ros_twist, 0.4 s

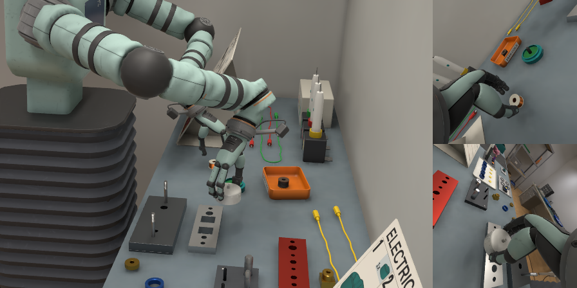R 445 -328 102, 0 0 -100, -57 -82 0, 47, tips 13 9 105, 18 69 105, 3 68 105. L 396 -14 44, 0 0 -100, -99 14 0, 37, tips 13 -15 105, 18 -64 106, 4 -65 105. Base. Camera 466 -1408 672, -4 92 -40, 100 6 3

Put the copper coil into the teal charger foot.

right_twist: {linear: {x: 0.000, y: 0.000, z: 0.000}, angular: {x: 0.00, y: 0.00, z: 0.00}}
right_gripper: {position: 0.032}
right_thumb: {thumb_x: 0.000, thumb_y: 0.000, thumb_z: 0.000}
right_index: {index_x: 0.000, index_y: 0.000, index_z: 0.000}
right_middle: {middle_x: 0.000, middle_y: 0.000, middle_z: 0.000}
left_twist: {linear: {x: 0.004, y: 0.000, z: -0.053}, angular: {x: 0.00, y: 0.00, z: 0.00}}
left_gripper: {position: 0.030}
left_thumb: {thumb_x: 0.001, thumb_y: -0.011, thumb_z: -0.001}
left_index: {index_x: 0.000, index_y: 0.012, index_z: 0.000}
left_middle: {middle_x: 0.000, middle_y: 0.010, middle_z: 0.001}
cmd_vel: {linear: {x: 0.000, y: 0.000}, angular: {z: 0.000}}
